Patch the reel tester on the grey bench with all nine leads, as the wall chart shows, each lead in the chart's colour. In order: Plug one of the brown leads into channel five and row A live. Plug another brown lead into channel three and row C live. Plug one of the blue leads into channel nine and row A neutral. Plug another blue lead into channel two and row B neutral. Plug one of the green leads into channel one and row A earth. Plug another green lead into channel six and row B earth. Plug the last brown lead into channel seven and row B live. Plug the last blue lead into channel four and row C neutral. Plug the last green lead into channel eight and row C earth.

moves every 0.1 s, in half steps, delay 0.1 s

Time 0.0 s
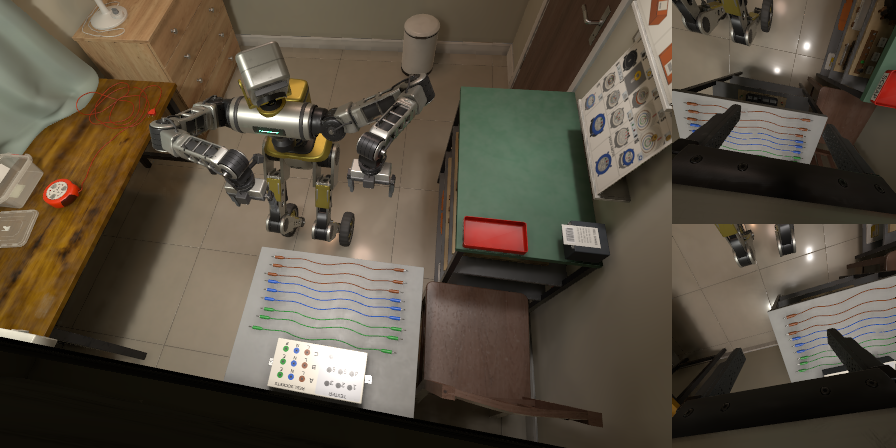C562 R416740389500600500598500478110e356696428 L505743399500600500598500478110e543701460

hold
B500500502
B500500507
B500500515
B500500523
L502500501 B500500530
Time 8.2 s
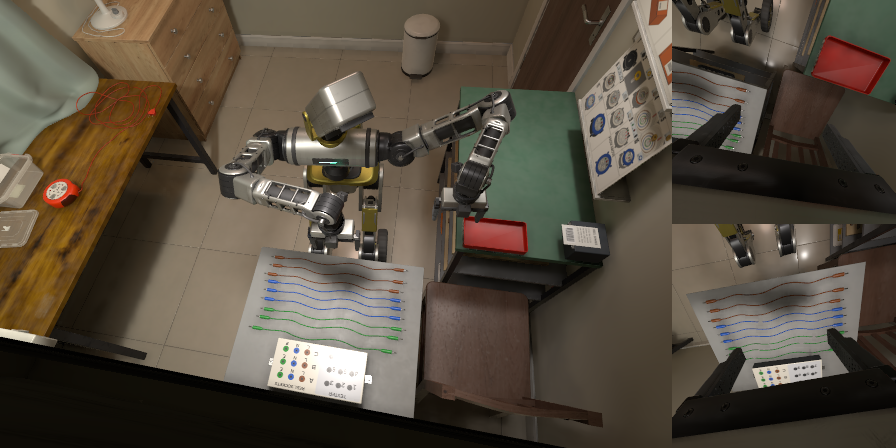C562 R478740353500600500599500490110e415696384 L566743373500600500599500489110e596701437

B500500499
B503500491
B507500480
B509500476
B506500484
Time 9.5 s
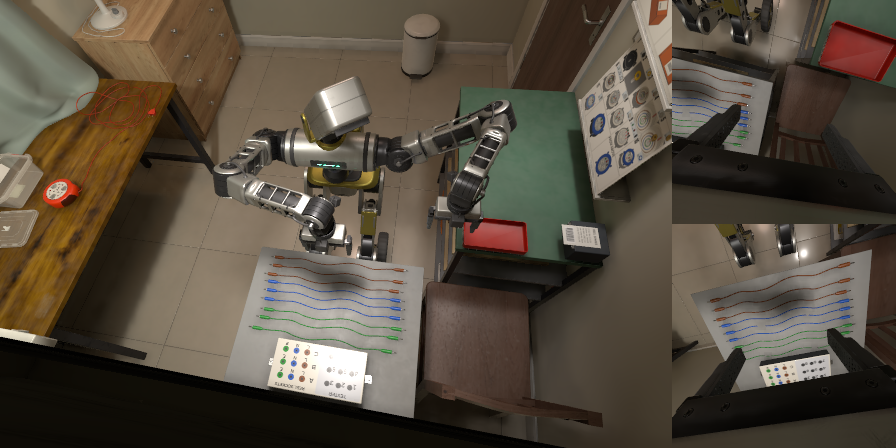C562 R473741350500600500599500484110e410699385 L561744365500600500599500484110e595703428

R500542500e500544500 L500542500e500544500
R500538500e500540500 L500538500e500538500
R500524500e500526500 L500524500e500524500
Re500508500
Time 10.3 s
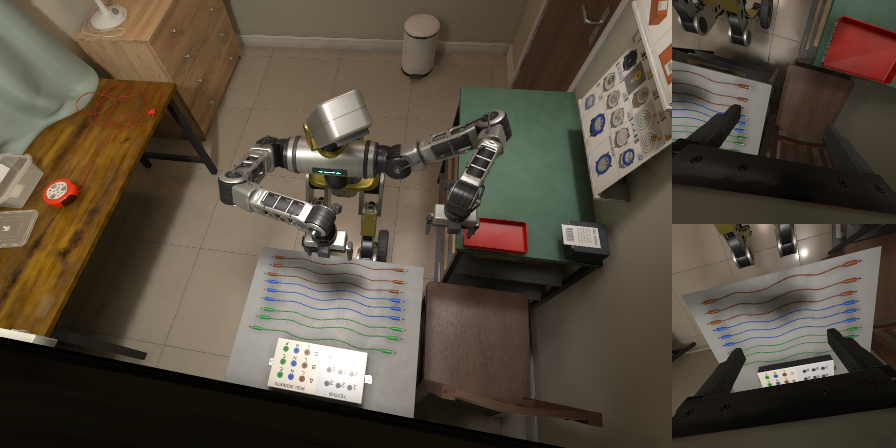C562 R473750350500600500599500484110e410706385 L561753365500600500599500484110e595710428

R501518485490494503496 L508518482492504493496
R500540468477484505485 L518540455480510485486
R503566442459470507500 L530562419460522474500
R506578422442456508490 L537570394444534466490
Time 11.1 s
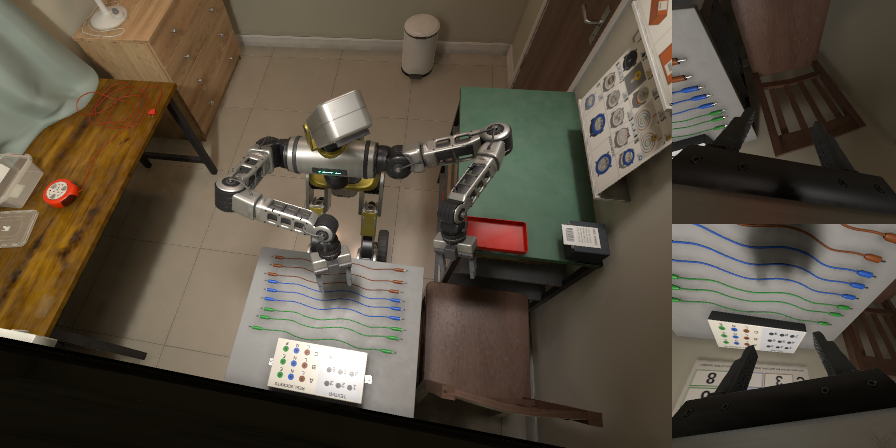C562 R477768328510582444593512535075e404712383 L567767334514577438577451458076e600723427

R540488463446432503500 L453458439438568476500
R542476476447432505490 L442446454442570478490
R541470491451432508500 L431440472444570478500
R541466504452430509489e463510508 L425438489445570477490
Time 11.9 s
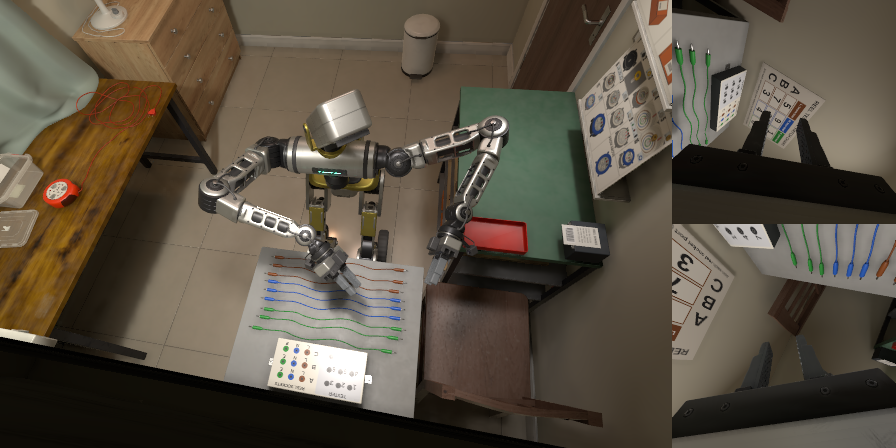C562 R493757327570542442521566572033e391714387 L539746327446516418506403478036e601726436

R502490549454428529500 L425492546454568463500
R492498548458434530500 L432506544457562464500
R491504531474458521500 L459508528472540478500e508524477
R498502512491484507500 L486504510e509532493
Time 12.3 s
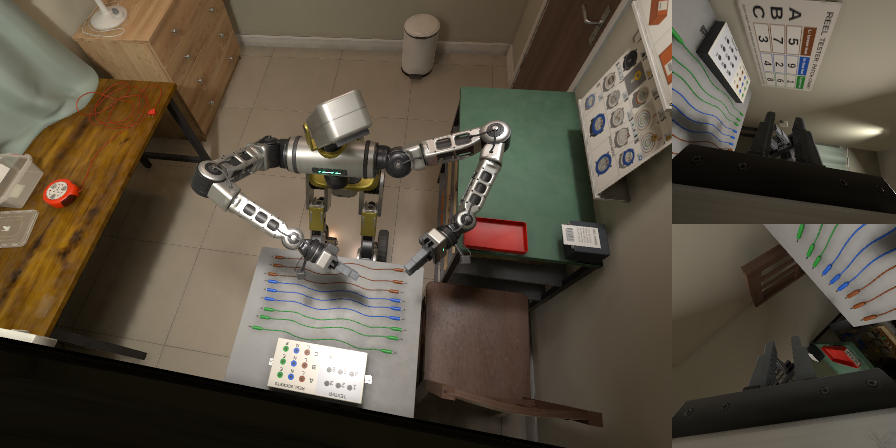C562 R492756336583543464479584550021e392703393 L525746335419511443480402510025e602727431

R501502503 Le507532498
Le506524502
R500500500 Le504526499
Le504528499
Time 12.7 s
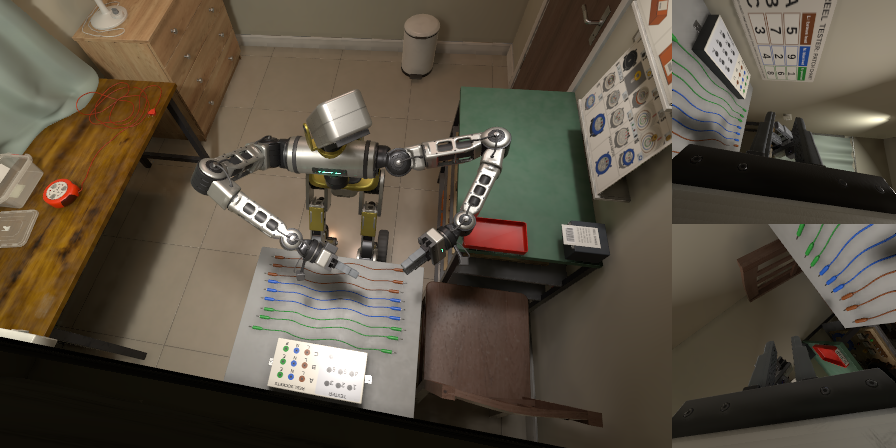C562 R492757337583543465478584550021e392703393 L525746336418511443480403510025e603733431

Le504522501
Le503522499
Le503524499
Le503524499
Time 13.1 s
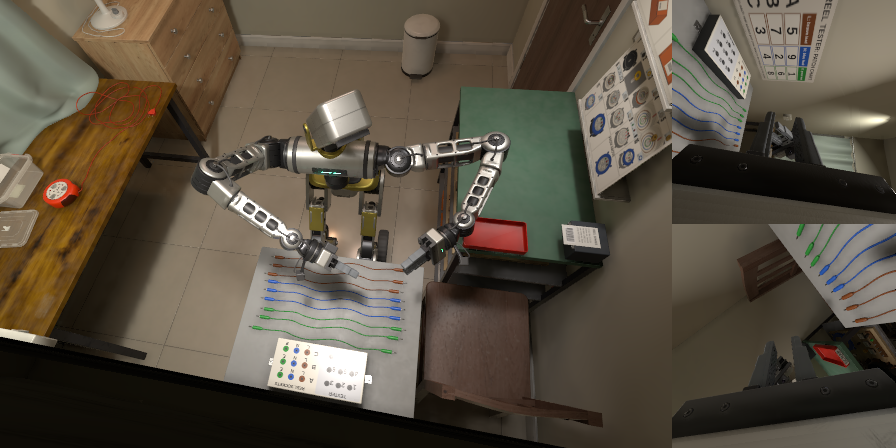C562 R492756337583543465478584550021e392703393 L525746336418511443480403510025e604738431

R495504507495492507497 L492506506496508492497
R479516524479466523500 L470524519481530474500e502518471
R460532537466444537500 L452544528468552457500
R438548538463436546500 L447560526464560445500
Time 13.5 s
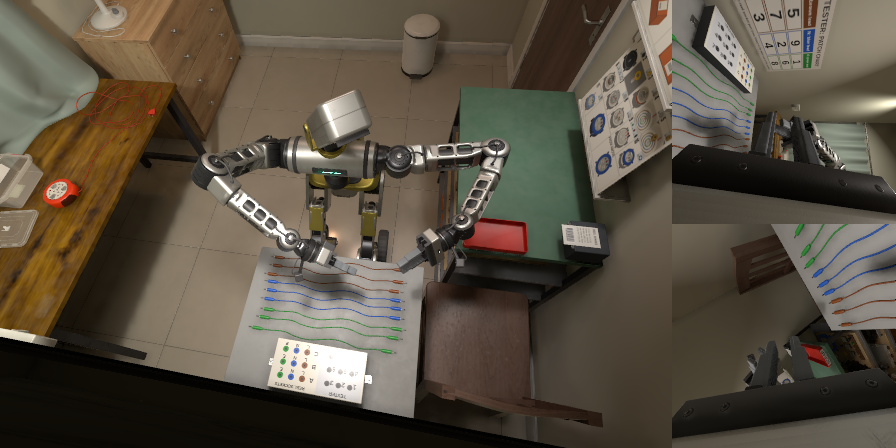C562 R488760341583551476456584531018e394698396 L520750339411519459468409528022e604743425

R424558535465434553500 L453574520468560440500
R411566531470436557500e509484510 L464582513472558435500
R400570525475440559500e494502500 L475584504475554432500
R388574518481442561500e487514494 L487584495478552429500
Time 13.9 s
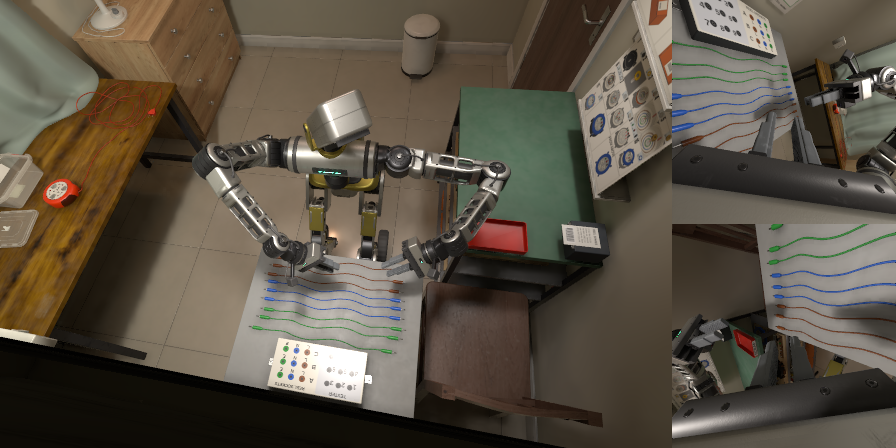C562 R470773348563578496423561484018e396695399 L512767342417555489451439563022e600748405

R383574514487444561500e488520487 L499584491481550426500e454510400
R381570514494444561500e488524481 L511580487483546422500
R381566514497446563500e487530476 L518572485485544421500
R385560513500446561500e488538473 L526568486488544420500
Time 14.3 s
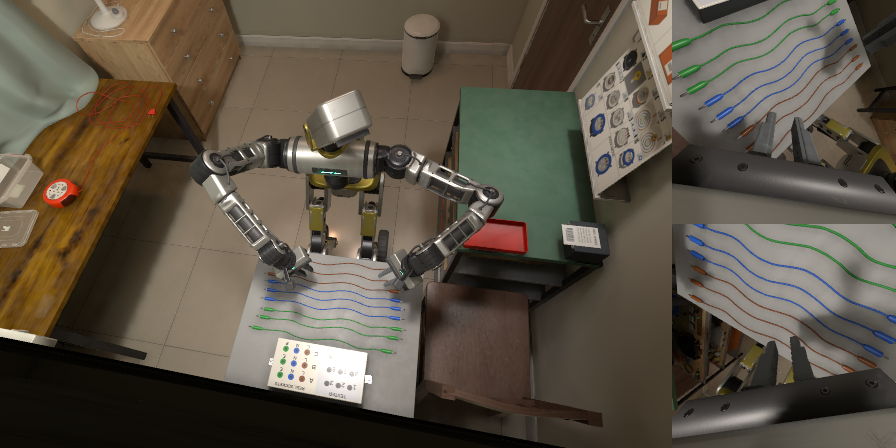C562 R445788351521597509418523448018e393700395 L513784339457590502454476586022e589749385

R391556515507446560500e489546471 L530562487490544418500e431484423
R399552518512444557500e493552466 L533556490494542420500e429482431
R410548522516444556500e494560462 L534552495496544420500e427482437
R424544524519442555500e499566461 L528550504500548422500e420468443
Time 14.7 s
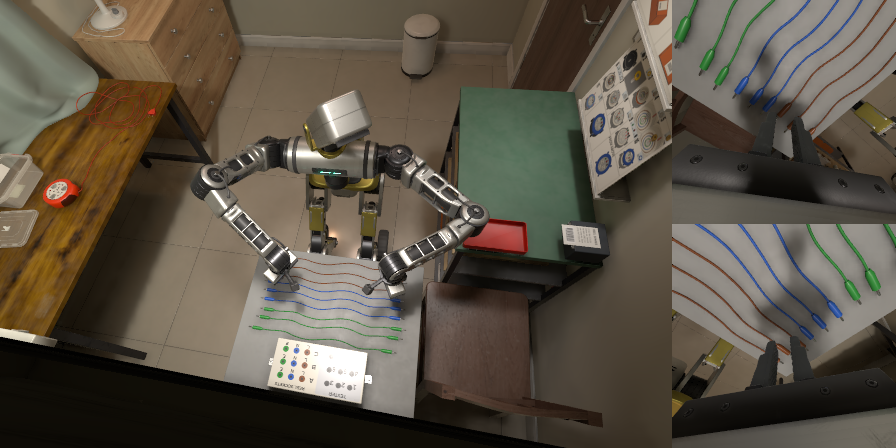C562 R423799355475596515442498419018e390710389 L520796337516599502478502598022e575746370

R439540523523444550500e507566462 L522546510502548427500e416454450
R457532519520452541500e521546469 L514540513502542439500e419456459
R475524517517462531500 L508532513503532454500e430468469
R485516514514472522500 L504524512504522470500e441472480
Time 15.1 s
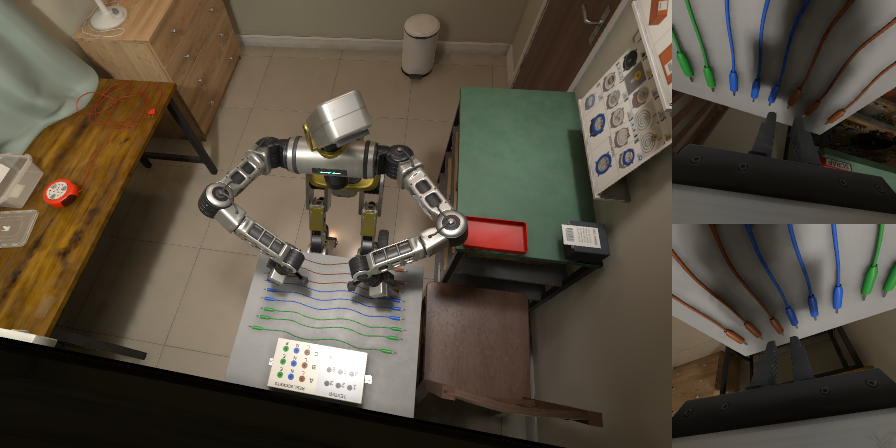C562 R413805359442581513475497403018e394720382 L523805339557582492510503599022e558737361

R493510508509482511500 L501516509505514480500e458478487
R496506505504492506500 L500508506503508491500
hold
L500500500
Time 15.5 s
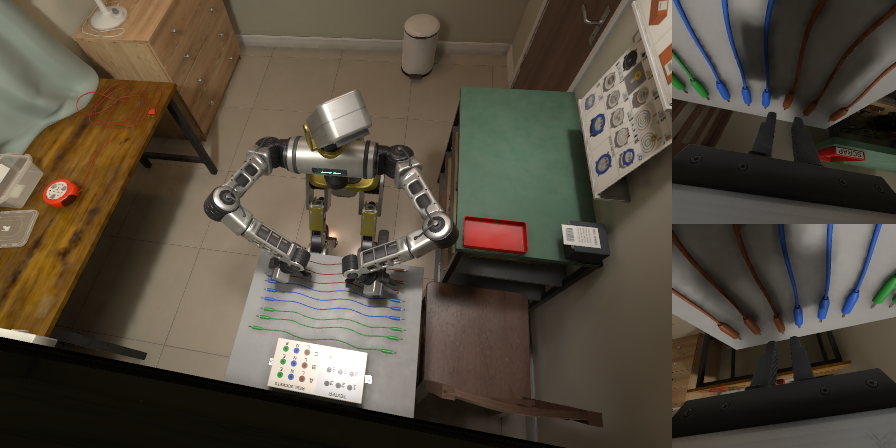C562 R412807360436576511483500401018e396721381 L523807340564576489518500598022e552735360

hold
R500504500 L500504500
R499516502e489522496 L502518501
R499530502500502500500e484538492 L504530501
R497534501e490536492 L502534501
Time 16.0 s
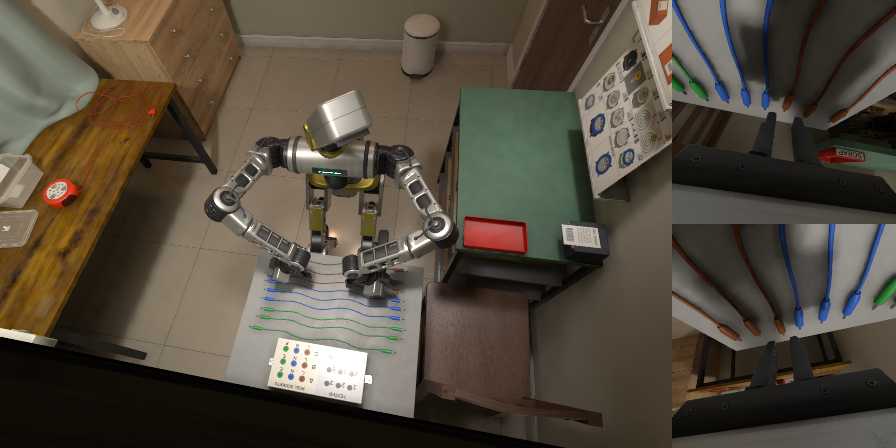C562 R412809360437577511483500402018e395725380 L524809340563577489517500598022e552736359

R500530500 L501530503
R500522500 L501522503
R500512500500500500482 L500512500497498501478
R500506500
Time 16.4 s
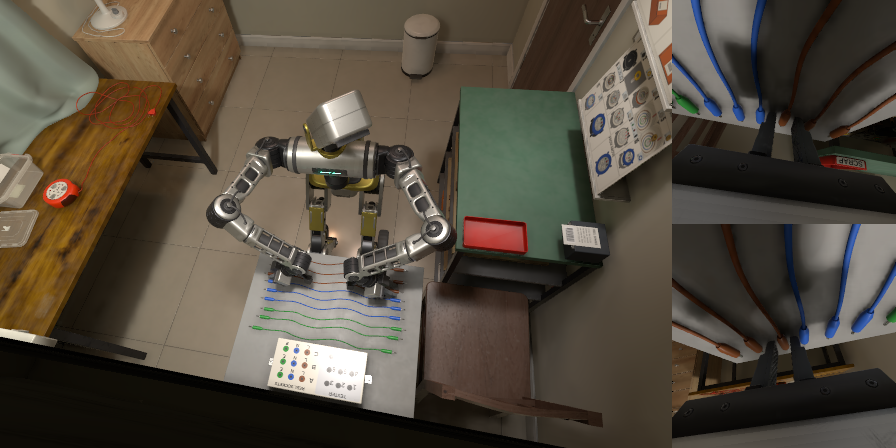C562 R411815360437576512482500402017e395729379 L524814341563577489517500598021e552739359

L500504500500500500500
hold
R500496500499500497500 L500498500
R500472500498500495500 L500476500501498504500
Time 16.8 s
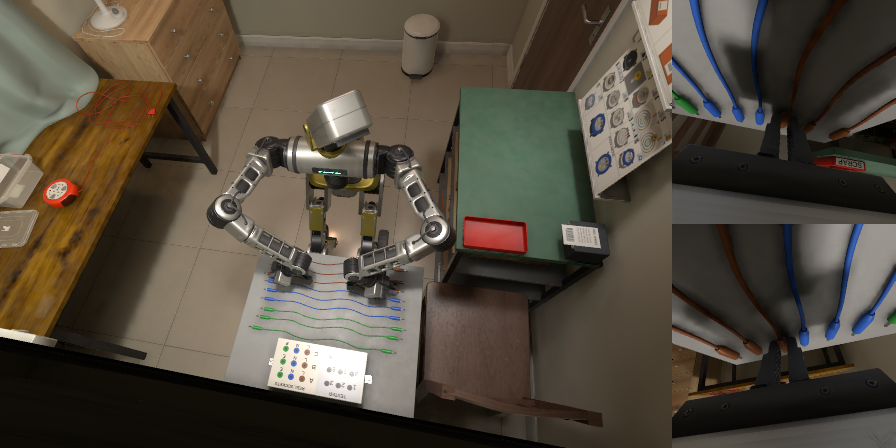C562 R411815360436576512482500402011e395729379 L524814341564576489517500599011e552739359

R500440500495504490500 L501448498498496512500
R501408498488510481500 L501418498494490523500
R502398494479516469500 L499408497489484537500
R504412489473520461500 L496420494488480547500
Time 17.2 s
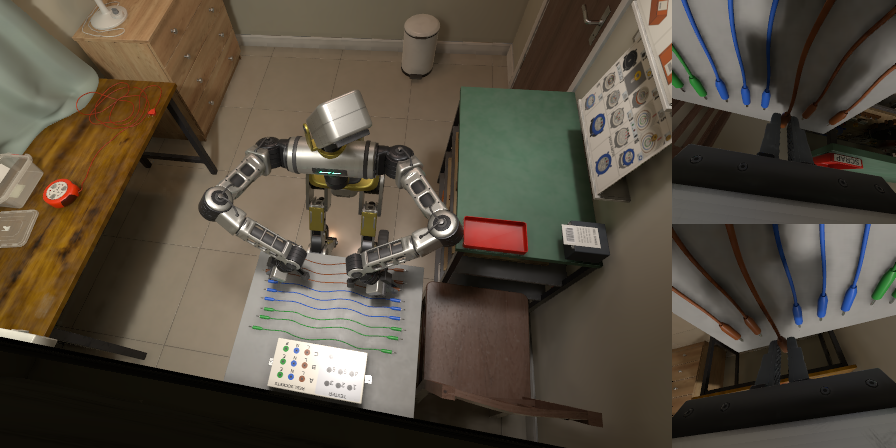C562 R412800360446584509477495403011e384718388 L524802340554584490512505599011e562731364

R505434480471522456500 L493440489488478553500
R507450473470524453500e428490566 L491452482487476555500
R509456467468524453500e435500564 L488456479485476554500
R511462462468524453500e442512558 L486460474485478554500
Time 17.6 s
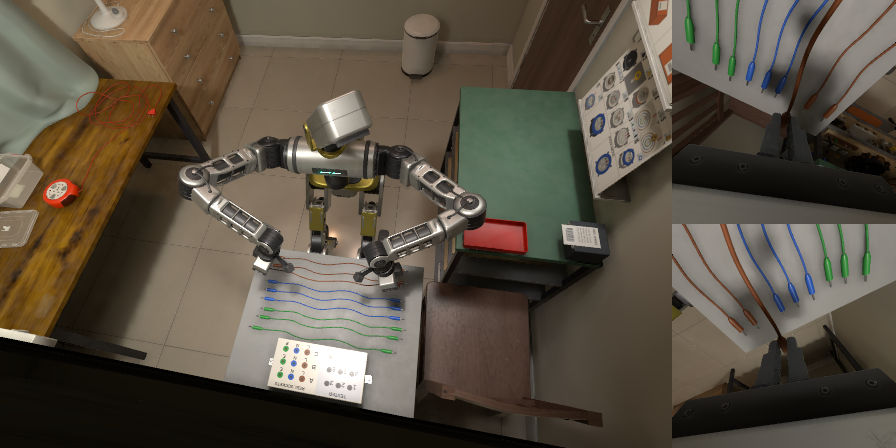C562 R413787356476597495458485410011e369715402 L522789338520597487491515598011e578730375

R511470455468522453500 L485466469487478557500
R513476450468522453500 L481470464487476557500
R517484445468524453500 L478476459485476554500
R517490438468524453500 L474480453485478554500
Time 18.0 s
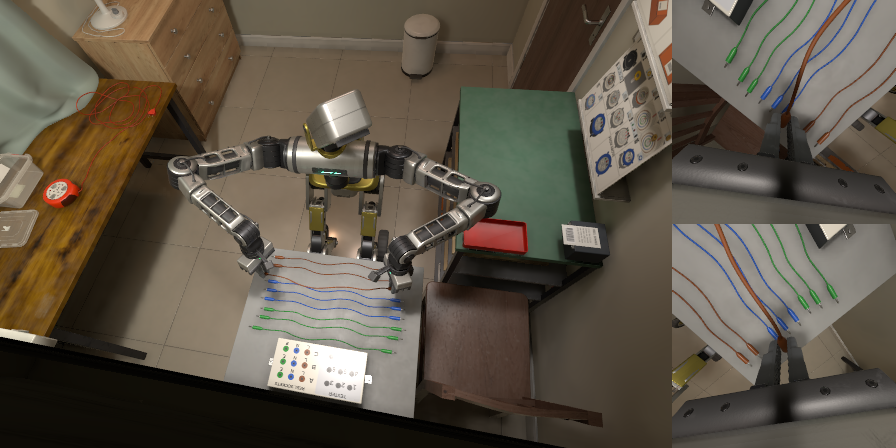C562 R416780346508596473438483423011e359721411 L518782331483596477468516593011e588735385

R520492431466524452500 L470486445485478556500e522520527
R523496415466522452500 L462490432485476556500
R528496400469522455500 L456494419486478552500
R534498385473518461500e523520453 L450496406489482545500
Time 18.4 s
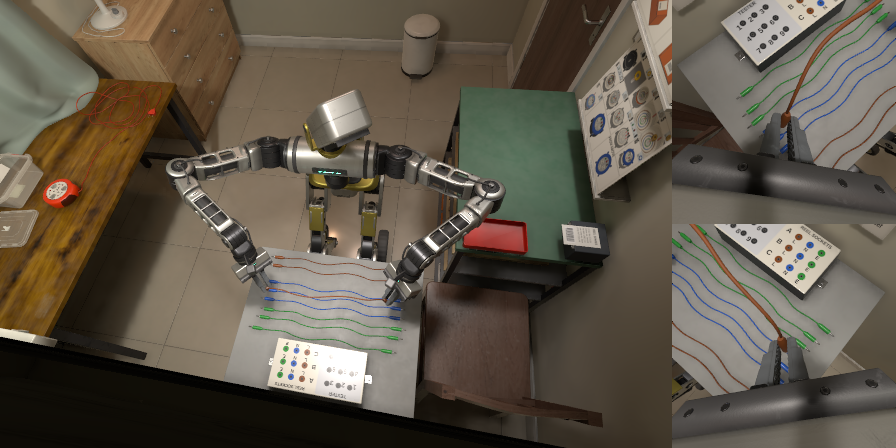C562 R420779330532580448422492439011e357729412 L511779318453580462447508584011e590740387

R539498376479514469500 L444498400490486535500
R539500374485510482500 L439502401494490523500
R539504376493506491500 L436510404496494511500
R544516380 L433524411e421508430
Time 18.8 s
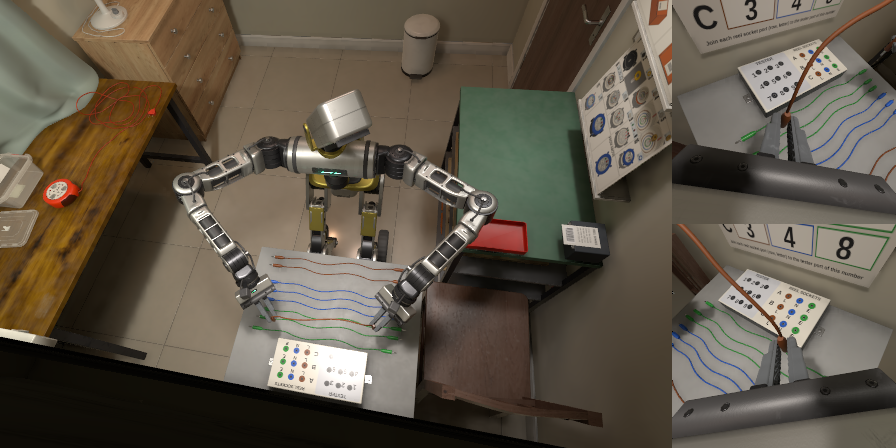C562 R428778304540565436415500447011e367733396 L500779298440565454439500579011e579743374

R548532385498500499500 L430538421e416512437
R552554398 L428554433e412524442
R552564410 L429562443e414534455
R546562427 L439558456e422532462
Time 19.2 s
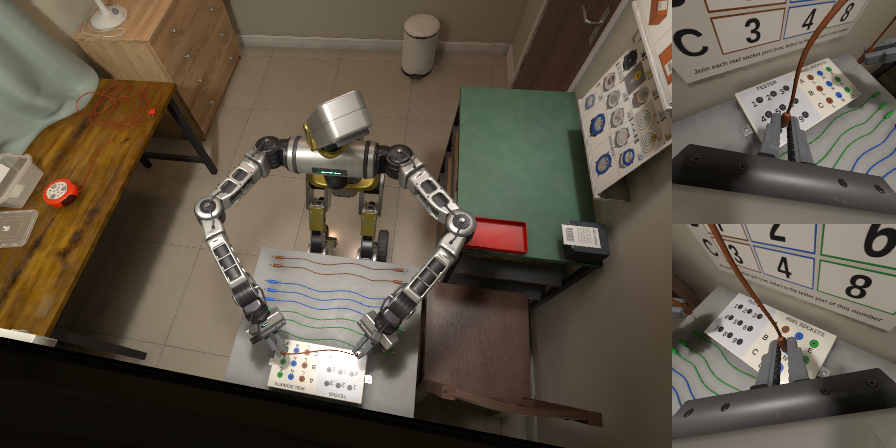C562 R437786281541564435415501447011e388744380 L485787281440564453438500579011e562747362

R538550445 L452544467e440526479
R527536465 L467532478e456520487
R520522479 L477520486e469512491
R511514491 L489512494500500500500e485506495
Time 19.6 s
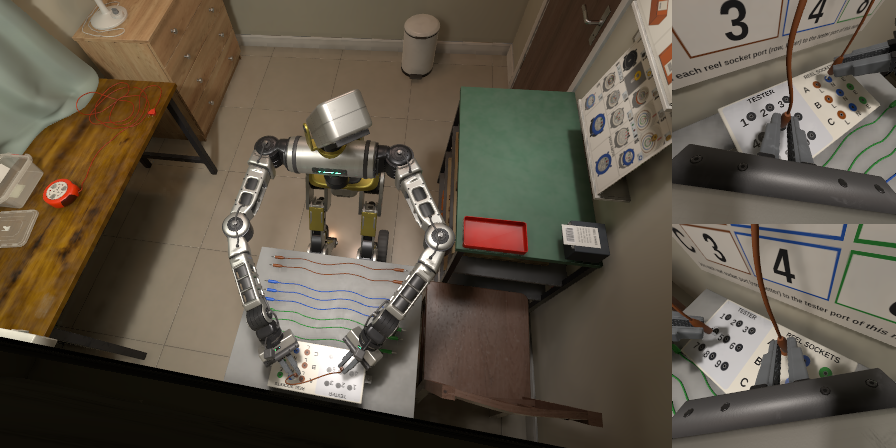C562 R444795270541564435415500448011e403752375 L477796275440564453438500579011e551752359

hold
hold
hold
hold
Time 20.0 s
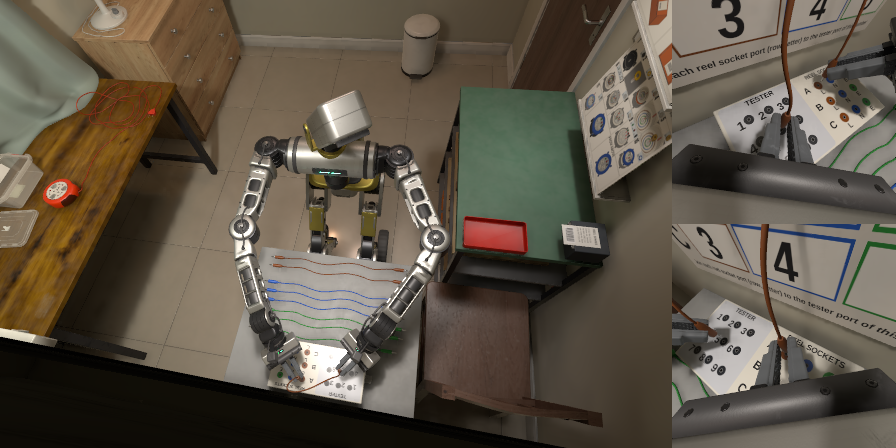C562 R445796269540564435415500447011e404753375 L476796274440564453438500579011e551752358

hold
hold
hold
hold
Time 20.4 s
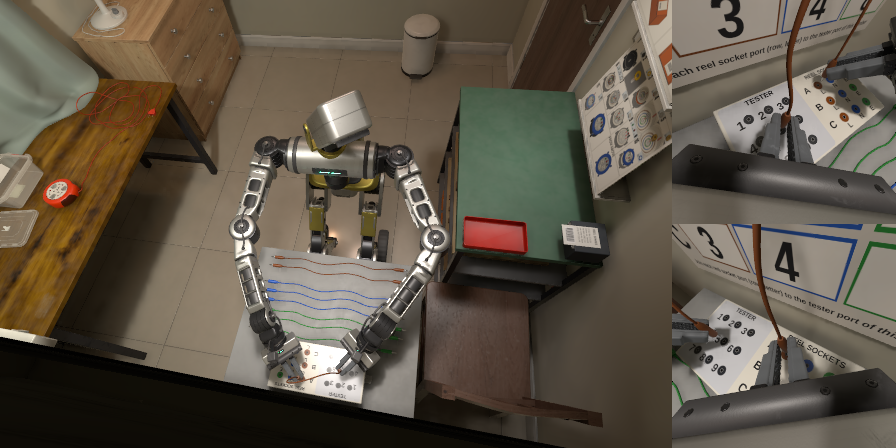C562 R445796270540564435415500447011e404753375 L476796274440564453438500579011e551752358

hold
hold
R502506501 L497506501
R504514501 L497514503
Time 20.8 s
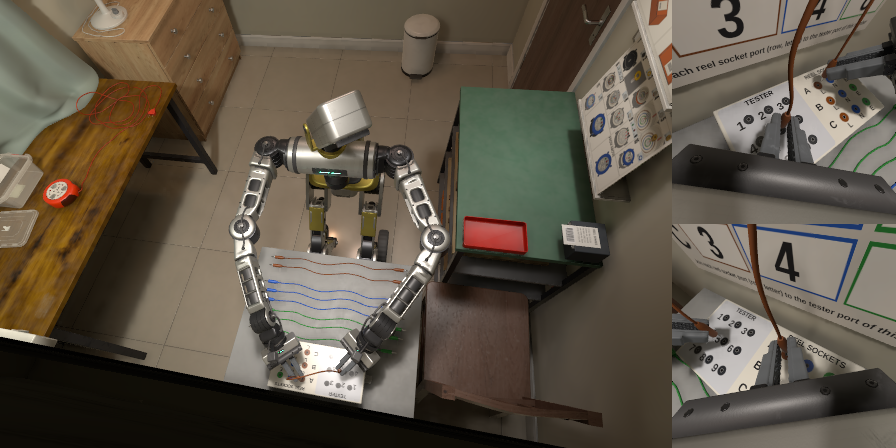C562 R445797270541564435415500447011e404753375 L476797274440564453438500579011e551752358

R504520501 L497518503
R502520501 L499518502
R500522500 L500522500
R500526500 L500528500
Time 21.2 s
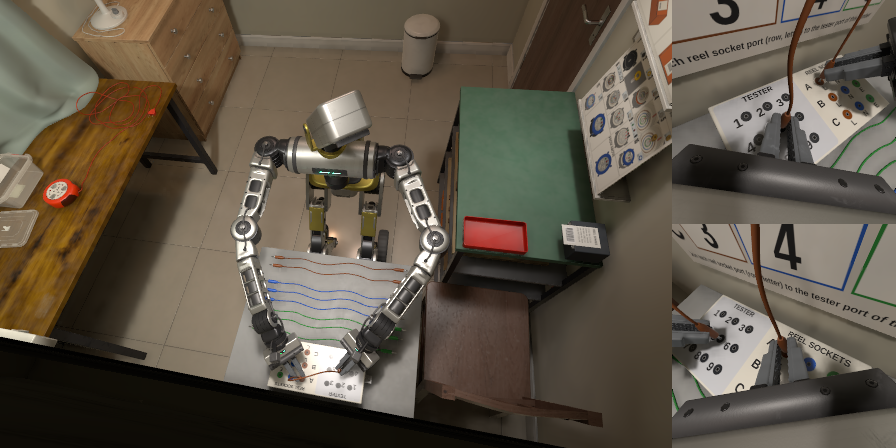C562 R445800270540564434415500447011e405755375 L475800275440564452438500579011e550754358

R500536500 L500536500
R501542498 L498542499
R500538500 L500538500
R500532500 L500534500
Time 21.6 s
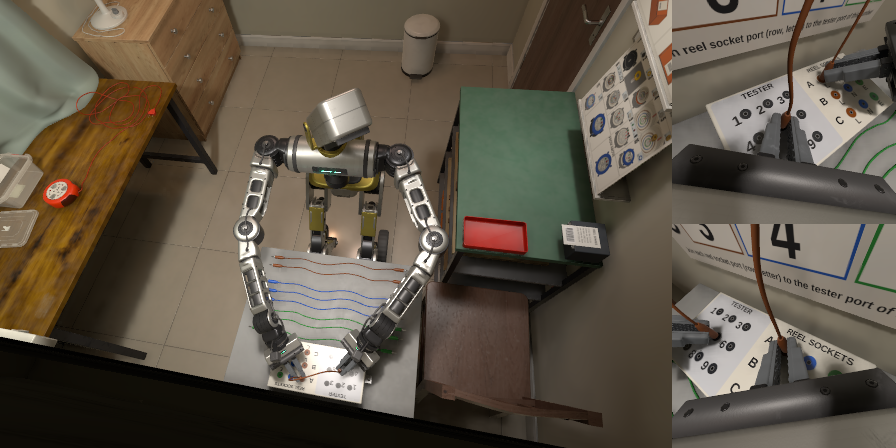C562 R445803270541562433415500448011e406758375 L475803275439562451438501578011e550756359

R500512500 L500512500
R500500500 L500500500
R500498500 L500498500
hold
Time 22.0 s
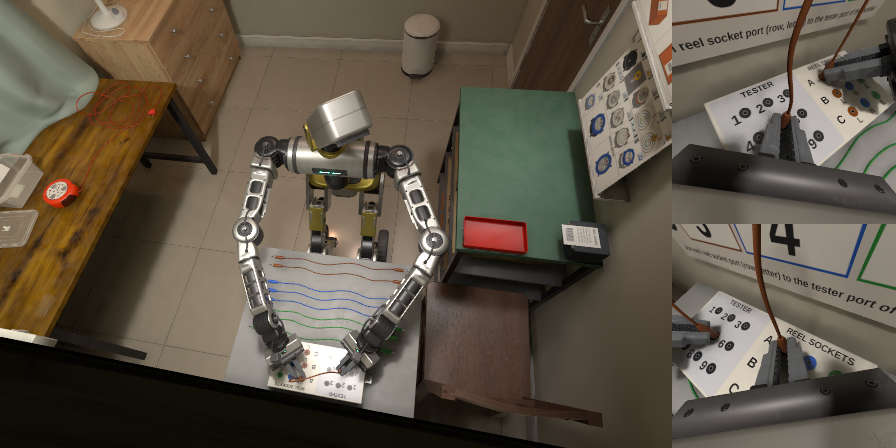C562 R445803270541564435415500447011e406757375 L475803275440564453438500579011e550756358

hold
hold
hold
R499496502 L500496500
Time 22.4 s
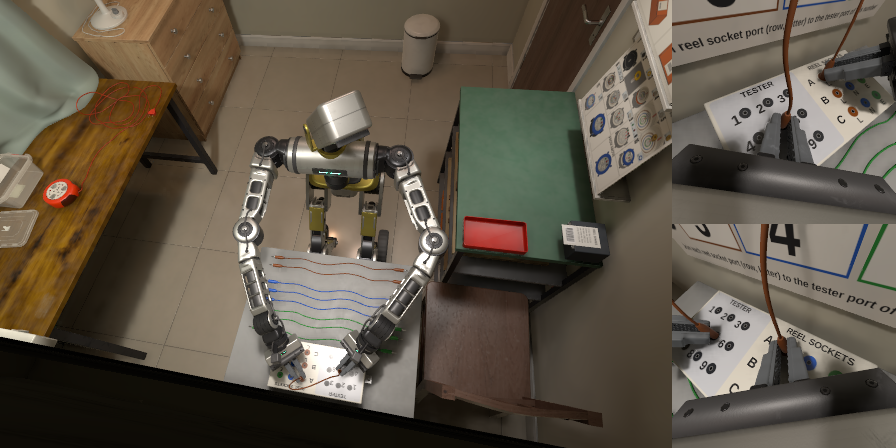C562 R446803269541564435415500447011e406757375 L475803275440564453438500579011e550755358

hold
hold
hold
R499496502500500500510 L501496503500500500510
R499496502500500500504 L501496503500500500504
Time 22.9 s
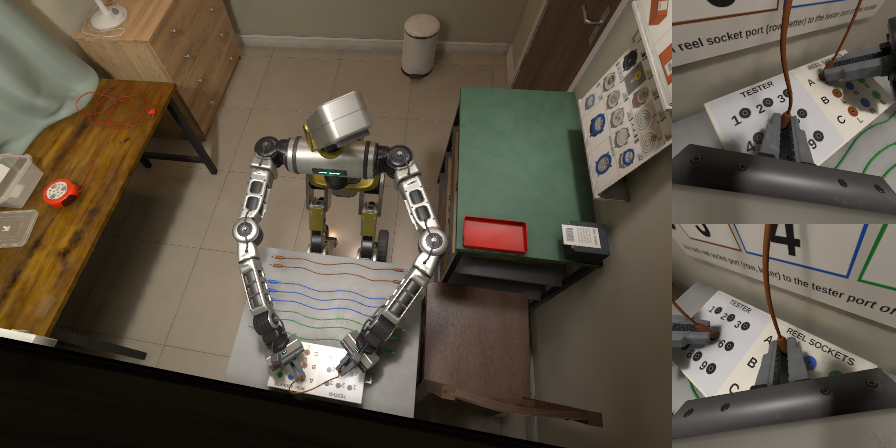C562 R446803270540564435415500447012e405756375 L475803275440565453438500579016e550755358

R499490504 L503492503
R491480514 L511486510500500500500
R481462531502500501500 L525468519
R466436556504496506500 L545440535499502496500
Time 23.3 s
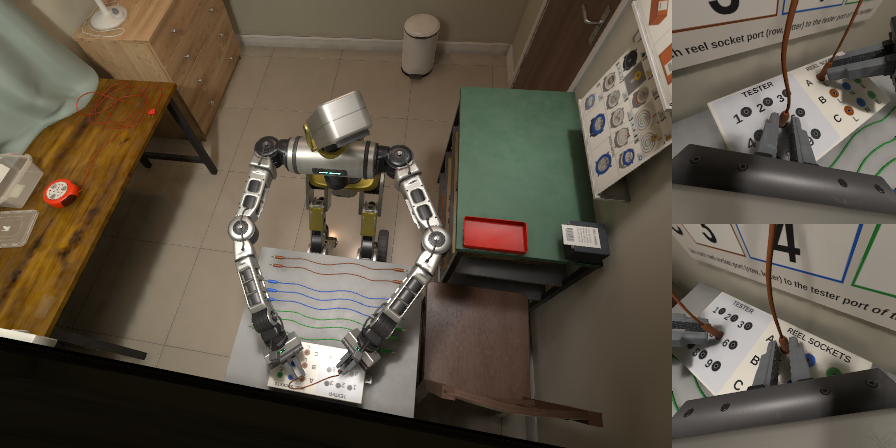C562 R444798273540564435415500447015e398752376 L478799277440564453438500579015e554752360

R459430581510492514500 L558430554503506486500
R458450608519486526500 L567448576508512471500
R461480624527482537500e441420541 L568476591513518458500
R465500625533478545500 L565496594514522448500
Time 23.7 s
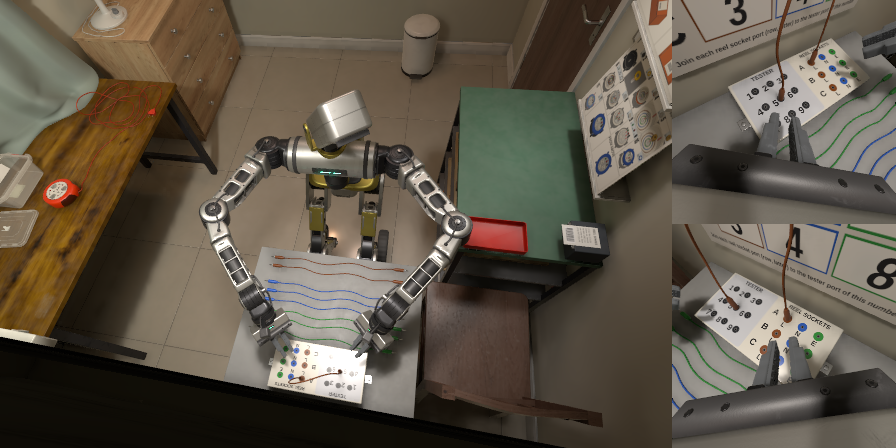C562 R435788294533577446420492440015e381735385 L491788291450577460445508583015e568741366

R469506620534476550500 L559506592515524444500
R471510615535474550500 L556510589517526440500
R471508608535474550509 L553510584517526440511e492458504
R474508605536476549500 L550508581517524440500e484460499
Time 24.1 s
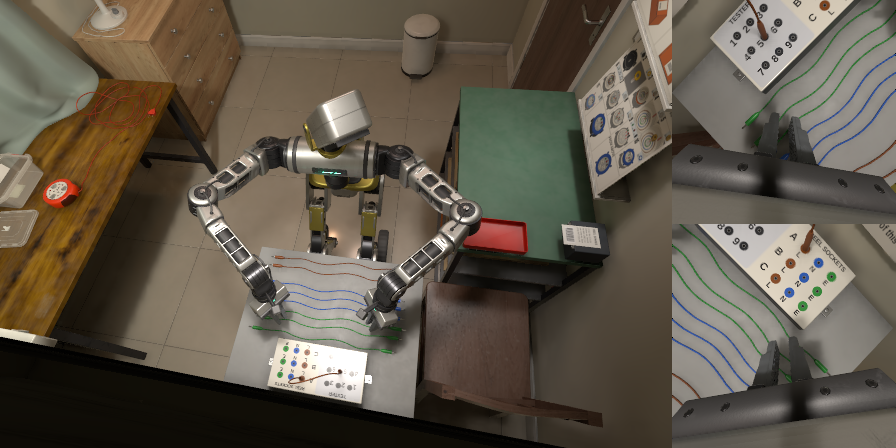C562 R429789318509595471437483424015e379724389 L503789310480595475466517593026e570732369

R475506603536476549500 L550508581517524440500e482464498
R475508603535476550500 L550508581517524440500e477470494
R474508605534476550500 L552508582516524442500e477474494
R473506607534476550500 L553510584516526442500e477476494
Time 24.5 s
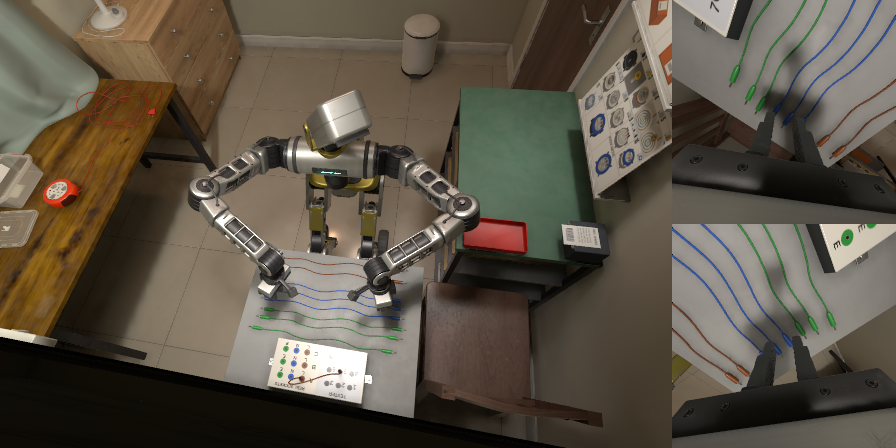C562 R423791340478597493457484411024e383717389 L514791327518597485490517598026e567726368

R472510611536476549500 L555516587517526440500e474480491
R470524617534476548500 L556528589516524442500e469490487
R473538609531478545500 L552542582514520448500
R481552578524484534500 L537554557512516460500
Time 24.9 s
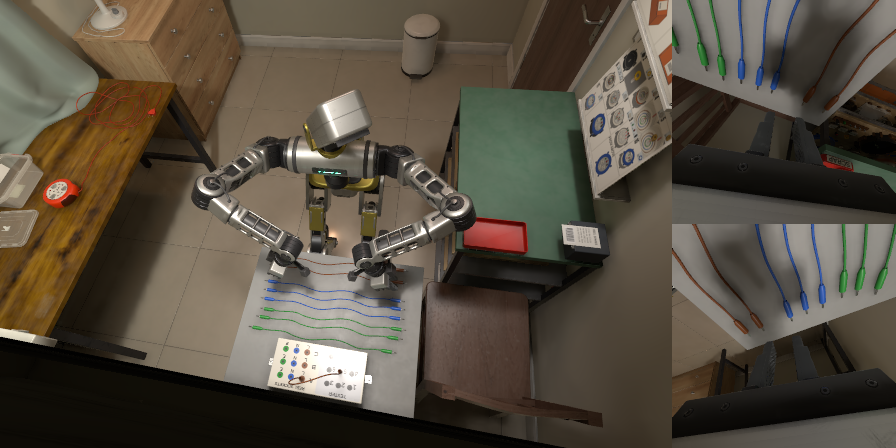C562 R417796363447584507477494403024e389715387 L525796345553584489512506599026e562724366

R491558545517490523500e538528469 L519556532507510473500
R495552520511494512500e532526475 L506546513505506485500
R500534506504496506500 L502532505
R500516500 L499516502501502498500
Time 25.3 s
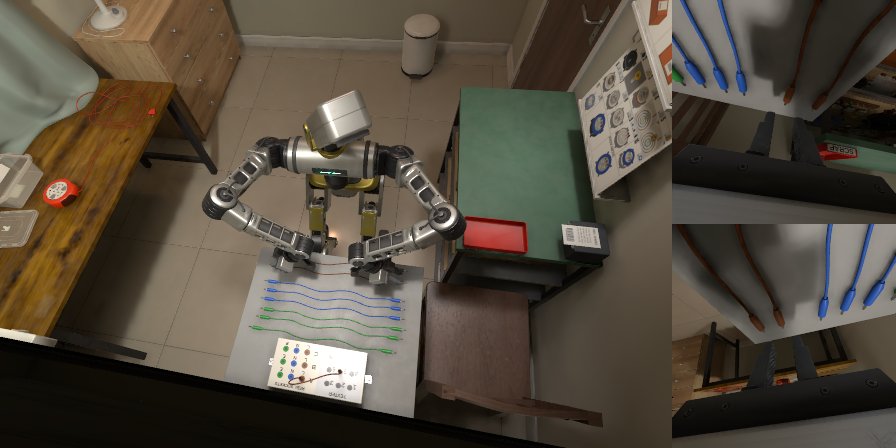C562 R416806369437577511483500402024e396720382 L528806349563577489517500598026e556728362

hold
R500500500
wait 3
R500502500 L501500498
L501502498
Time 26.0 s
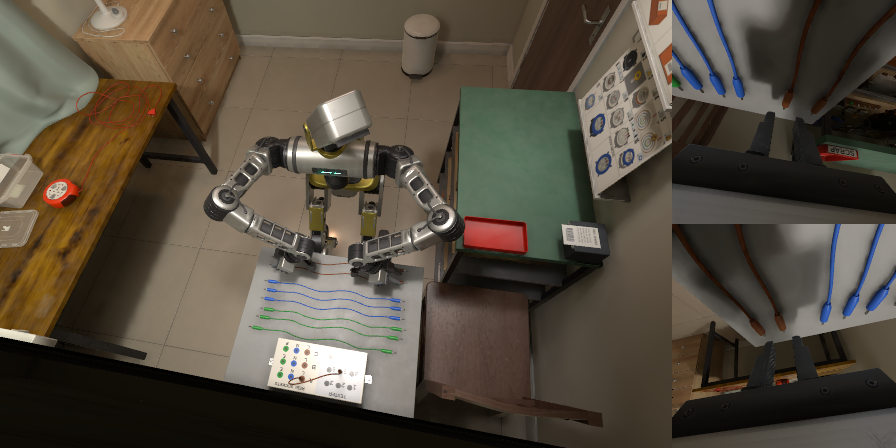C562 R416806369437577511483500401024e396720381 L528807349563577488518500598026e555729362

hold
hold
hold
R500514500 L500514500
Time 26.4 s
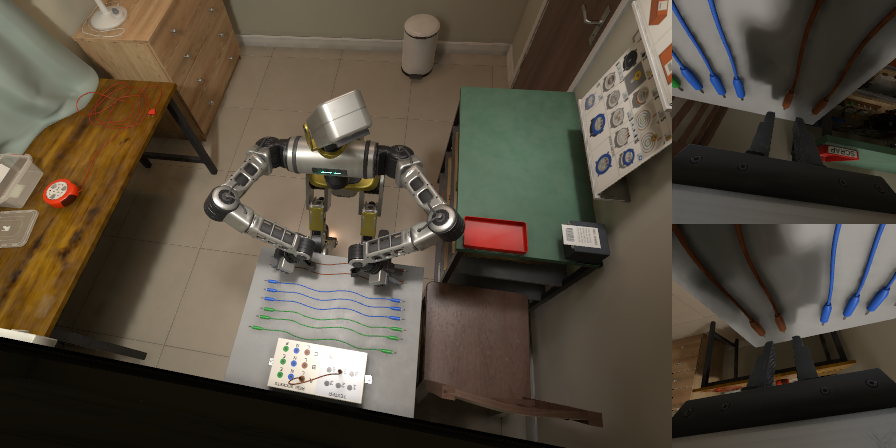C562 R416807369437577511483500402024e396721381 L528807349563577488518500598026e555729362

R500528500 L500528500
R499536497 L500534500500498500500
R500532500 L500530500
R500524500 L500524500
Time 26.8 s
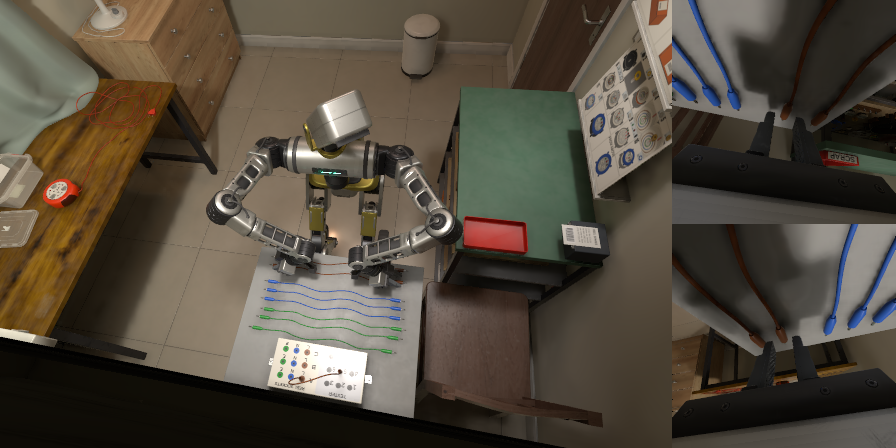C562 R416813369437577511483500402024e397725379 L528813349563577489517500599026e554733361

R500516500500500500476 L500516500500500500474
hold
hold
hold
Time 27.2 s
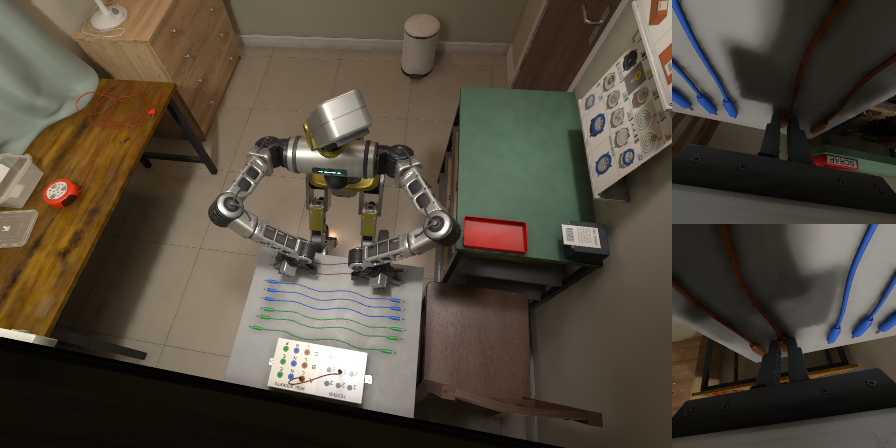C562 R416815369437577511483500402011e398726379 L528814349564576489517500599011e553734360

R500498500 L501500498
R500478500499502497500 L501476498499498504500
R500452500496504492500 L501446498497496509500
R501424498489508482500 L499414497490486522500
R501412498483512471500 L497400497483476532500
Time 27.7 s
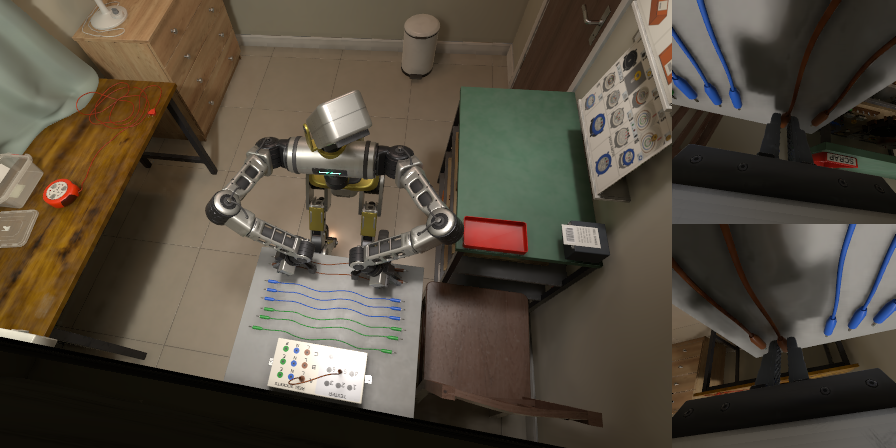C562 R416808369440580511481499402011e392720383 L528807349560579489515503599011e560728364

R501424496478516461500 L494414494477470541500
R503446492473518455500 L491438489475468547500e571480557
R503458486473520455500 L487454483475466548500
R503460484473520455500 L483458481475464548500
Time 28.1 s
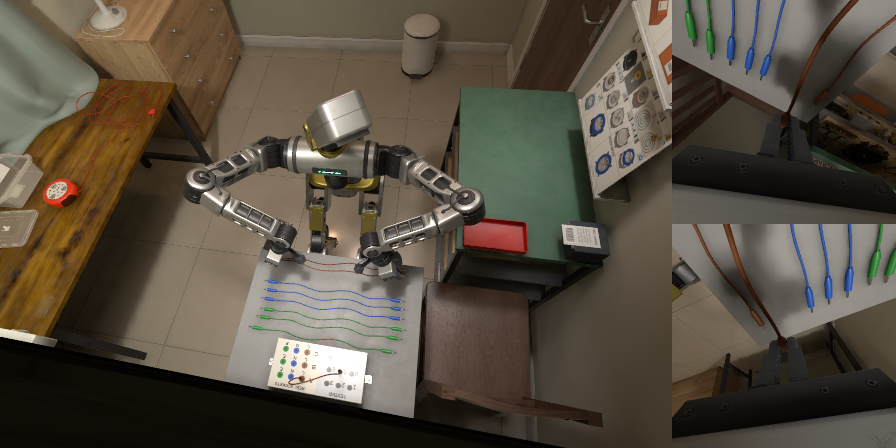C562 R416793367467594501467489406011e373714399 L526790347535592485489520597011e576723376

R505464480473518455500e430512575 L480464478475464548500
R506466477473518455500 L478468473472466550500
R509468474473518455500 L474474470472466550500
R508472471471520454500 L471478467475466548500
